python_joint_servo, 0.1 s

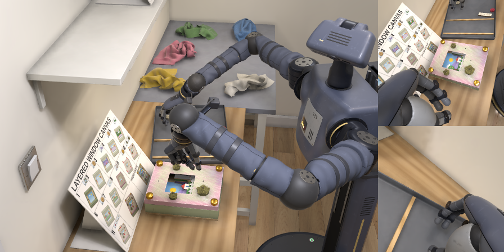R joints 82 76 -99 105 50 -52 62, 539 -424 59, 0 0 -100, 96 -28 0, 35, tips 14 22 125, 23 72 126, 6 72 125, -10 41 66, -22 39 59. L joints 107 40 -82 75 117 -97 -13, 529 191 346, -36 14 -92, -45 84 30, 4, tips 15 -37 125, 24 -56 125, 6 -56 125, -10 -40 67, -22 -39 60. Torso joints 657. Base. Camera 664 1133 1165, -10 -80 -59, -99 14 -2
right.servo_j([1.429, 1.327, -1.727, 1.833, 0.874, -0.912, 1.084])
right.gripper.move(0.035)
right.move_thumb(0.014, 0.022, 0.125)
right.move_index(0.023, 0.072, 0.126)
right.move_middle(0.006, 0.072, 0.125)
right.move_ring(-0.010, 0.041, 0.066)
right.move_little(-0.022, 0.039, 0.059)
left.servo_j([1.864, 0.690, -1.429, 1.303, 2.045, -1.696, -0.224])
left.gripper.move(0.004)
left.move_thumb(0.015, -0.037, 0.125)
left.move_index(0.024, -0.056, 0.125)
left.move_middle(0.006, -0.056, 0.125)
left.move_ring(-0.010, -0.040, 0.067)
left.move_little(-0.022, -0.039, 0.060)
torso.move(0.657)
base.move(0.000, 0.000, 0.000)

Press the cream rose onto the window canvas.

right.servo_j([1.433, 1.374, -1.769, 1.684, 0.974, -0.764, 0.910])
right.move_thumb(0.015, 0.022, 0.125)
right.move_index(0.024, 0.072, 0.126)
right.move_middle(0.006, 0.072, 0.126)
right.move_little(-0.021, 0.039, 0.058)
left.servo_j([1.862, 0.691, -1.430, 1.305, 2.044, -1.693, -0.225])
left.move_index(0.024, -0.057, 0.125)
left.move_little(-0.021, -0.039, 0.060)
torso.move(0.659)
